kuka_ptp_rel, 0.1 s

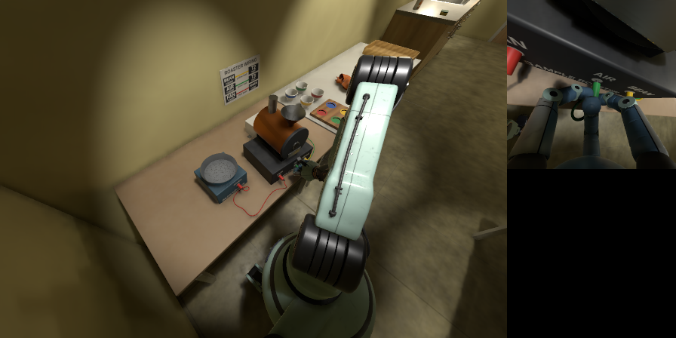R joints 69 51 133 129 55 -94, 248 -360 45, 68 -21 -70, -25 -97 4, 12, tips 0 -6 138, -4 16 142, 18 -10 95. Torso joints 281. Base. Camera 24 162 771, 42 -40 -82, -68 -73 0

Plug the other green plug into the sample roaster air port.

PTP_REL {A1 0.87, A2 -0.05, A3 -2.01, A4 -6.20, A5 -1.52, A6 7.31}
GRIP(0.0)
